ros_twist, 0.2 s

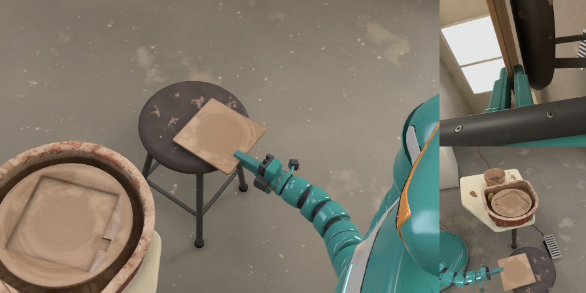R 535 -394 463, 100 0 -2, -2 0 -100, 7. Camera 187 340 1695, 27 -49 -83, -82 -57 7

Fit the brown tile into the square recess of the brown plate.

twist: {linear: {x: 0.017, y: 0.034, z: 0.164}, angular: {x: 0.00, y: 0.00, z: 0.02}}
gripper: {position: 0.000}
